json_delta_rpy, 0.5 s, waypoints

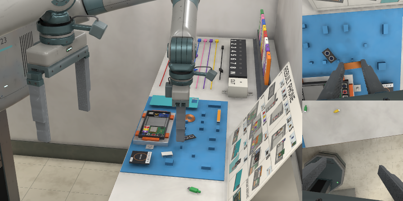R 523 -324 314, 0 0 -100, 0 -100 0, 128. L 585 140 54, 1 0 -100, 35 -94 0, 41. Base. Camera 1047 -1011 768, -39 81 -44, 90 43 -1

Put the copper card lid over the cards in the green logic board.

{"right": {"position": {"x": 0.2, "y": 0.4, "z": 0.0}}, "left": {"position": {"x": -123.0, "y": 27.6, "z": 1.3}, "rotation": {"roll": 0.1, "pitch": 0.5, "yaw": -3.9}, "grip": 0.26}, "base": {"forward": -0.1, "left": 0.0, "turn_left": 0.0}}
